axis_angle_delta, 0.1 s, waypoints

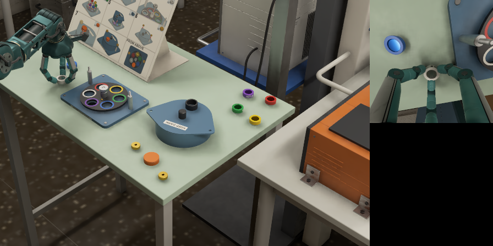R 462 268 904, 0 0 -100, -60 -80 0, 29, tips 0 -23 152, 20 12 152, -20 11 152. Base. Camera -206 -1254 1979, 48 63 -61, 80 -60 1

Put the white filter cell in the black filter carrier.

position: 0.0 0.0 1.2; rotation: 0.25 -0.40 -0.88 0.5; gripper: 1.5; thumb: 0.0 0.9 -0.4; index: -1.1 -0.6 -0.5; middle: 1.1 -0.6 -0.5
base: 0.0 0.0 0.0
